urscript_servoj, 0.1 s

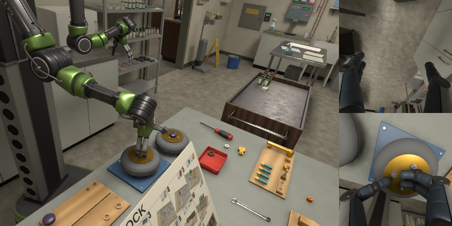R joints 4 23 60 39 -91 78, 592 -191 76, 0 -1 -100, 11 -99 1, 17, tips 0 -18 129, 12 17 131, -12 16 130. L joints 63 -8 118 -43 -111 -86, 166 550 194, 4 13 -99, -98 17 -1, 126, tips 0 75 145, 12 -74 147, -12 -74 147. Torso joints 845. Base. Camera 781 -837 648, -14 85 -50, 97 23 12
servoj([0.0745, 0.4047, 1.0514, 0.6768, -1.5918, 1.3558]) # right
rq_move(220) # right
set_thumb([0.000, -0.018, 0.129]) # right
set_index([0.012, 0.017, 0.131]) # right
set_middle([-0.012, 0.016, 0.130]) # right
servoj([1.0998, -0.1325, 2.0659, -0.7458, -1.9295, -1.4961]) # left
rq_move(0) # left
set_thumb([0.000, 0.075, 0.145]) # left
set_index([0.012, -0.074, 0.147]) # left
set_middle([-0.012, -0.074, 0.147]) # left
set_torso([0.845])
set_base([0.000, 0.000, 0.0000])

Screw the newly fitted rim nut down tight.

servoj([0.0518, 0.5282, 0.8592, 0.5349, -1.8212, 0.8988]) # right
set_index([0.012, 0.018, 0.131]) # right
servoj([1.1008, -0.1326, 2.0660, -0.7454, -1.9290, -1.4967]) # left
set_base([0.000, 0.000, -0.0005])
